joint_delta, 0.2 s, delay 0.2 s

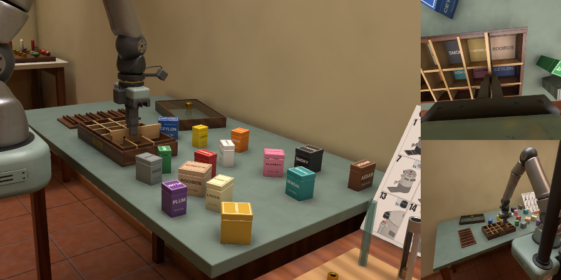R joints -9 25 6 133 -7 23 19, 395 93 68, 0 0 -100, 4 -100 0, 4. Torso joints 531. Base. Camera -101 -936 411, 56 77 -31, 81 -58 4

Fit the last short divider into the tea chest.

R500509497502497489500496 B500500500
